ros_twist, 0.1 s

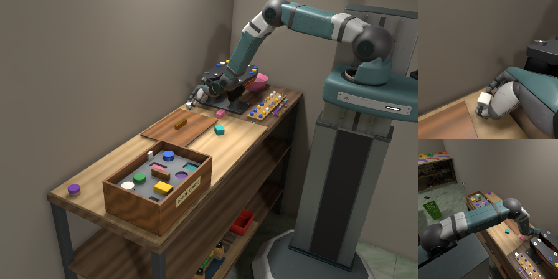R -67 -691 36, 37 -51 -78, -80 -60 1, 25, tips 15 19 124, 15 74 126, 6 43 74. Base. Camera 1328 76 774, -78 -37 -50, -45 89 4

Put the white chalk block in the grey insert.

twist: {linear: {x: 0.000, y: 0.000, z: 0.000}, angular: {x: 0.00, y: 0.00, z: 0.00}}
gripper: {position: 0.020}
thumb: {thumb_x: -0.001, thumb_y: 0.051, thumb_z: 0.000}
index: {index_x: 0.000, index_y: -0.043, index_z: 0.000}
middle: {middle_x: 0.000, middle_y: 0.000, middle_z: 0.000}
cmd_vel: {linear: {x: 0.000, y: 0.000}, angular: {z: 0.00}}
